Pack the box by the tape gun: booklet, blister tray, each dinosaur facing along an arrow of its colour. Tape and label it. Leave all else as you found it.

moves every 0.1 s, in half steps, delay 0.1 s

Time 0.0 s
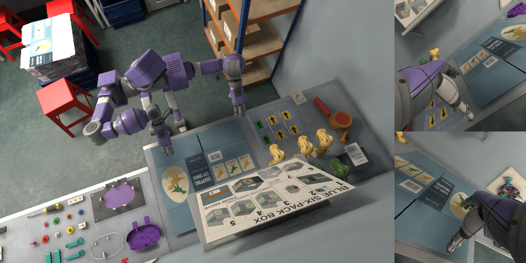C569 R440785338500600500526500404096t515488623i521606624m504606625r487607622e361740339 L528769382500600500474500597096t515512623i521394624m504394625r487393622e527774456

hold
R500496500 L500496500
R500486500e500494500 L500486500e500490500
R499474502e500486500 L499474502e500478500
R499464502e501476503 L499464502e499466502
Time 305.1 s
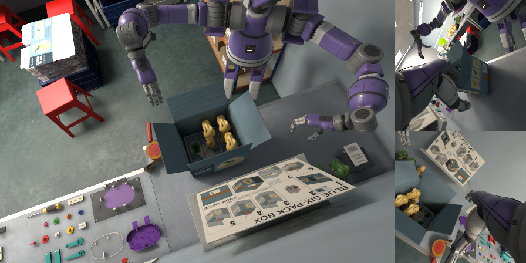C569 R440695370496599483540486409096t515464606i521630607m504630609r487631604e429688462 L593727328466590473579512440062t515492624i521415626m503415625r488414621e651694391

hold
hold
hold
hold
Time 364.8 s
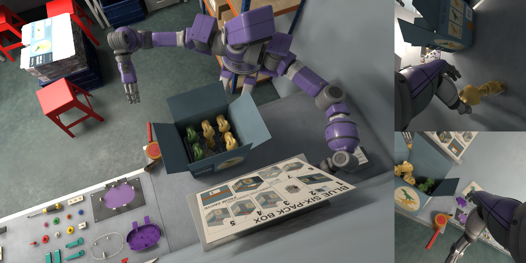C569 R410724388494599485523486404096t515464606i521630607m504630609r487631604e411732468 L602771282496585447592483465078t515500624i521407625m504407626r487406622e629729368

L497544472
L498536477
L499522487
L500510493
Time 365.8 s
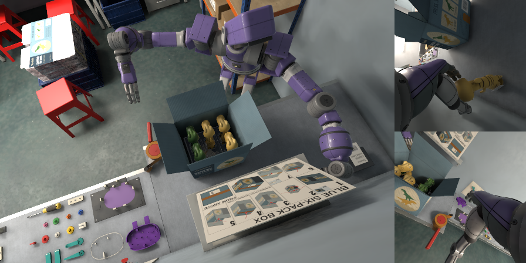C569 R410724388494599484523486404096t515464606i521630607m504630609r487631604e411732468 L601780276496585447592482465076t515499624i521408625m504407626r487407622e621733361

Lt500496500i500506500m500505500r500504500
Lt500496500i500506500m500505500r500504500
Lt500496500i500506500m500505500r500504500
Lt500496500i500505500m500505500r500504500
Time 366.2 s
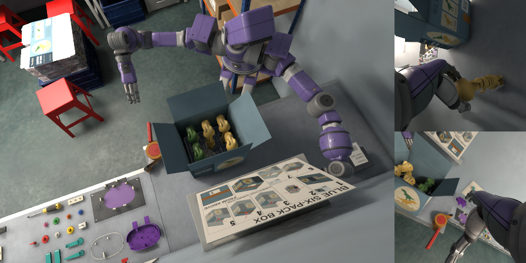C569 R410724388494599485523486404096t515464606i521630607m504630609r487631604e411732468 L601780276496585447592482465063t515494624i521416625m504414626r488412622e621733362

Lt500496500i500505500m500505500r500504500
Lt500496500i500505500m500505500r500505500
Lt500501500i500500501m500505500r500505500
Li500499500m500505500r500505500
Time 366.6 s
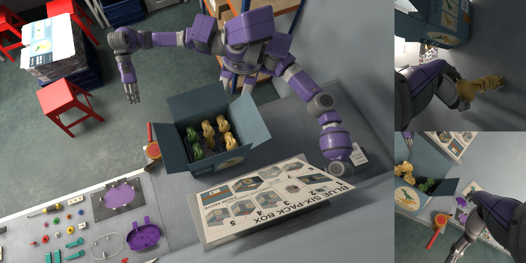C569 R410724388494599485523486404096t515464606i521630607m504630609r487631604e411732468 L601780276496585447592482465056t515491624i521420625m504420626r488417622e621733362

Lm500505500r500505500
Lm500506500r500505500
Lm500506500r500505500
Lt500497500i500501500m500501499r500505500
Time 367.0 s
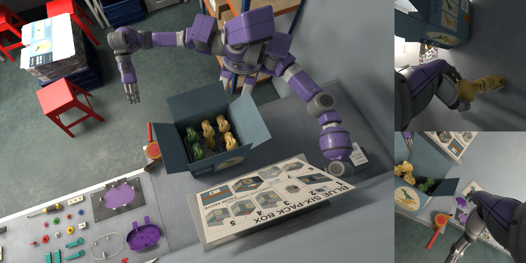C569 R410724388494599485523486404096t515464606i521630607m504630609r487631604e411732468 L601780276496585447592482465055t515493624i521419625m504426626r488424622e621733362

Lt501488500i500506500m500501499
Lt501480498i500510499m500503498
Lt501478498i500511499m500506498
Lt501480498m500507498
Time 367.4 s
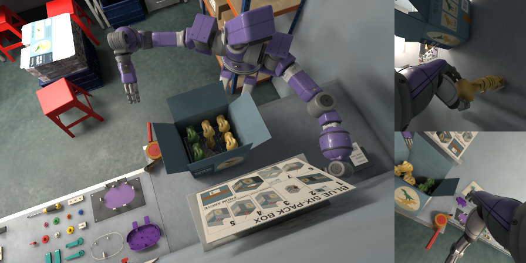C569 R410724388494599484523486404096t515464606i521630607m504630609r487631604e411732468 L601780276496585447592482465051t515489624i521421625m504425625r488428622e621733362

Lt502479497i499513498m500510498r500503500
hold
hold
hold
hold
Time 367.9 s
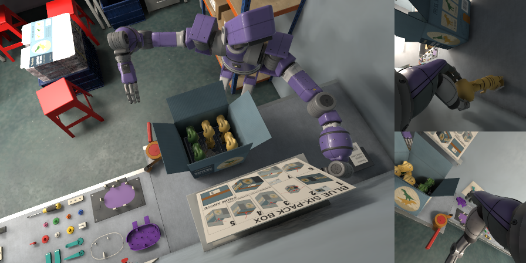C569 R410724388494599485523486404096t515464606i521630607m504630609r487631604e411732468 L601780276496585447592482465051t515489624i521421625m504426625r488431622e621733362

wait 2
L500498500
L500490500
L500482500
L503476507
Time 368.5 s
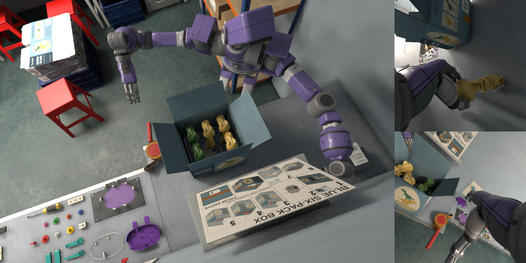C569 R410724388494599485523486404096t515464606i521630607m504630609r487631604e411732468 L601779276496585447592482465051t515489624i521421625m504426626r488431622e621732362

L506474516t500479497
L514474529
L521480541e551488539
L522480550500506500500
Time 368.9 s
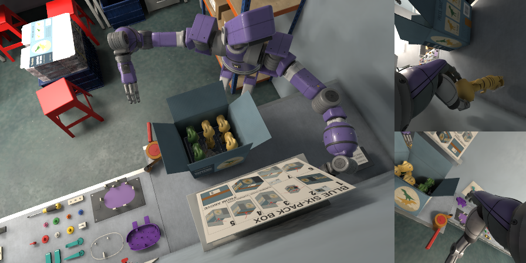C569 R410724388494599485523486404096t515464606i521630607m504630609r487631604e411732468 L604774280496585447592482465051t515489624i521421625m504426626r488431622e626731365

L519476561500512500500
L512462568500524500500
L503448572502536501500
L494438570502544501500
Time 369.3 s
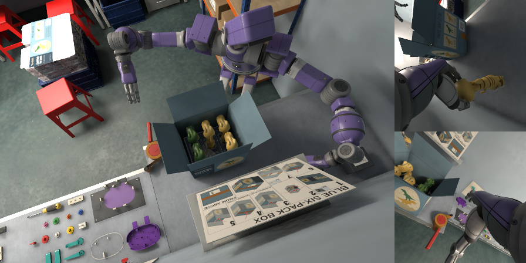C569 R410724388494599484523486404096t515464606i521630607m504630609r487631604e411732468 L607767294490585448587481453051t515489624i521421625m504426626r488431622e637729375

L487436566500548500500
L487450552500540500500
L492466533502528501500
L495480518502518501500
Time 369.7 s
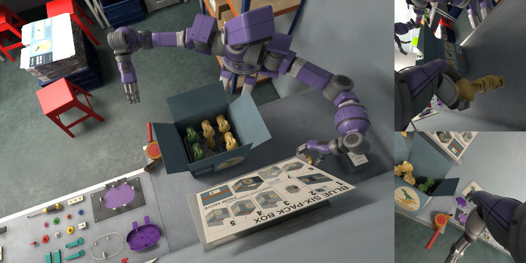C569 R410724388494599484523486404096t515464606i521630607m504630609r487631604e411732468 L604755307474584453568481429051t515489624i521421625m504426626r488431622e640727379

hold
hold
hold
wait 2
Lt499479497 B500500507
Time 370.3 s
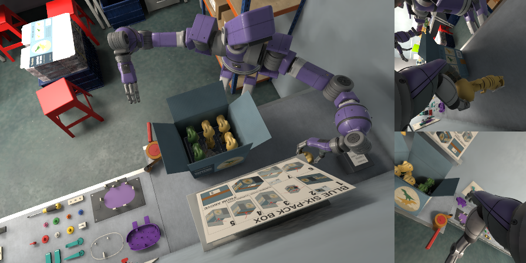C569 R410724388494599485523486404096t515464606i521630607m504630609r487631604e411732468 L603753308472585455565482426051t515489624i521421625m504426626r488431622e639727378

B499501522
B498501539
B497501554
B497501562
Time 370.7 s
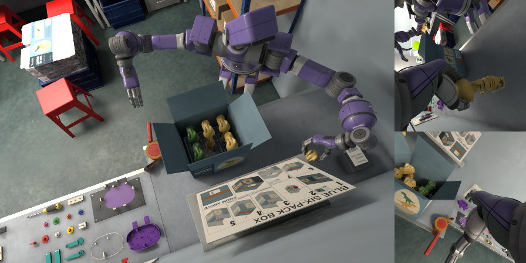C569 R415724380495599484529486405096t515464606i521630607m504630609r487631604e411732460 L613753313475585453569482430051t513489624i521421625m504426626r488431622e644727385

B497502566
B497502561
B497501553
Lt502479498 B498501541
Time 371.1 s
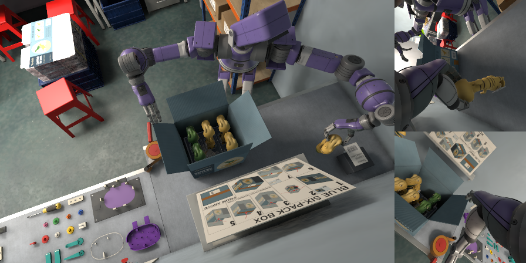C569 R434724359498599484546486413096t515464606i521630607m504630609r487631604e415732436 L641753331484585449581482445051t513490624i521421625m504426626r488431622e658727407

B499500524
hold
hold
hold
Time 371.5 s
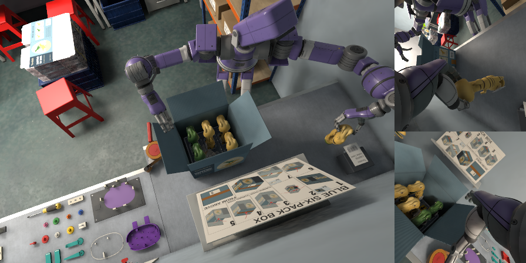C569 R444724351499599483554486417096t515464606i521630607m504630609r487631604e418732427 L652753340488584448586482451051t514490624i521422625m504426626r488431622e663727417

hold
hold
L492510497500506500500
L481520492498514499500
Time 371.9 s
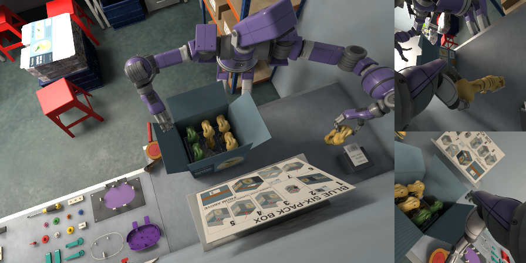C569 R443724351499599483553486417096t515464606i521630607m504630609r487631604e418732427 L652753340488585448585482451051t514490624i521422625m504426626r488431622e663727417

L465534484498522499500
L452544475499526502500
L436550467499530502500
L423552461500534500500
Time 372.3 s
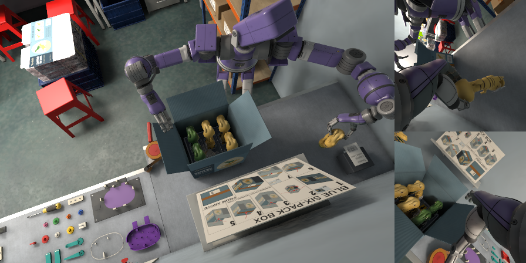C569 R443724351499599483553486417096t515464606i521630607m504630609r487631604e418732427 L645760336480584450577482439051t514490624i521422625m504426626r488431622e661728412

L416542456501534498500
L416530456501530498500e457500431
L420520458500526500500
L432508464500522500500
